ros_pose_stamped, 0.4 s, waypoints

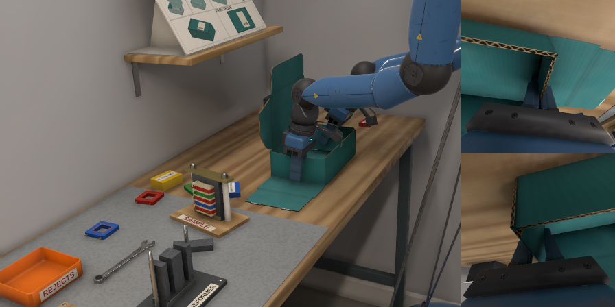R 445 -101 43, 50 2 -86, -1 100 2, 26. L 433 124 19, 15 0 -99, -1 100 0, 6. Base. Camera -143 1323 595, 51 -78 -36, -85 -52 -7
right_pose: {position: {x: 0.4450, y: -0.1015, z: 0.0426}, orientation: {x: -0.004, y: 0.966, z: 0.011, w: 0.260}}
right_gripper: {position: 0.0261}
left_pose: {position: {x: 0.4326, y: 0.1245, z: 0.0186}, orientation: {x: -0.003, y: 0.997, z: 0.001, w: 0.074}}
left_gripper: {position: 0.0064}
base: {forward: 0.0000, left: 0.0000, turn_left: 0.000}

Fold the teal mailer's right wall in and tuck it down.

right_pose: {position: {x: 0.4461, y: -0.1171, z: 0.0244}, orientation: {x: -0.013, y: 0.966, z: -0.023, w: 0.258}}
right_gripper: {position: 0.0285}
left_pose: {position: {x: 0.4331, y: 0.1253, z: 0.0096}, orientation: {x: -0.003, y: 0.998, z: 0.000, w: 0.069}}
left_gripper: {position: 0.0000}
base: {forward: 0.0000, left: 0.0001, turn_left: 0.000}
